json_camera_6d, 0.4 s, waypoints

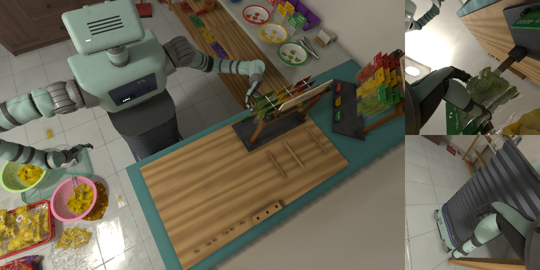R -639 103 1079, -4 42 91, 49 -79 38, 81, tips 13 -10 103, 18 89 104, 3 90 105. L 261 -132 911, 48 82 -31, 87 -43 23, 78, tips 13 5 105, 18 -87 105, 3 -84 105. Base. Camera 1749, 4 -41 -91
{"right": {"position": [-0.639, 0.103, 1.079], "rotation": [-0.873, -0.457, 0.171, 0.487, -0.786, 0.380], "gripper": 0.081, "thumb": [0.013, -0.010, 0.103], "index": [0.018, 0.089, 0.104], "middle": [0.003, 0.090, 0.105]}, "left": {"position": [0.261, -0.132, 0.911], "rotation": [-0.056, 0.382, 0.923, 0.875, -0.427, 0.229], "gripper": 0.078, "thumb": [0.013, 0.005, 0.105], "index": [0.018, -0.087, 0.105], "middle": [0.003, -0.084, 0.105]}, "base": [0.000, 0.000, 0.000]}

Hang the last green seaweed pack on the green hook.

{"right": {"position": [-0.639, 0.103, 1.079], "rotation": [-0.873, -0.457, 0.172, 0.487, -0.787, 0.380], "gripper": 0.081, "thumb": [0.013, -0.010, 0.103], "index": [0.018, 0.089, 0.104], "middle": [0.003, 0.090, 0.105]}, "left": {"position": [0.266, -0.122, 0.912], "rotation": [-0.055, 0.383, 0.922, 0.875, -0.427, 0.230], "gripper": 0.063, "thumb": [0.013, -0.002, 0.106], "index": [0.018, -0.083, 0.106], "middle": [0.003, -0.081, 0.105]}, "base": [0.000, 0.000, 0.000]}
